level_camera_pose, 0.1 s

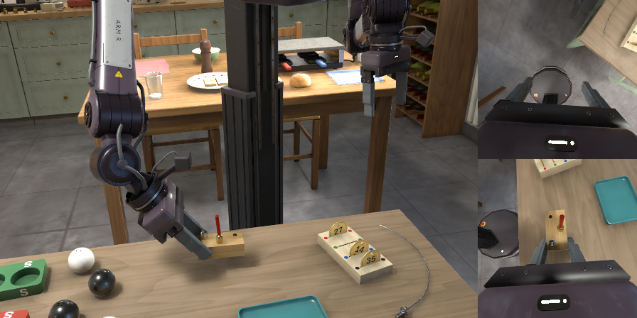R -83 481 670, 60 80 6, 10 0 -99, 40. L 307 347 973, 6 100 -8, -79 0 -62, 100. Camera 1331, -2 43 90, 100 4 0
R479620418560580506510500401040 L577587493506600492421500438100

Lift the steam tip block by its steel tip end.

R487612420560580506510500401030 L574585489511598483416500446060
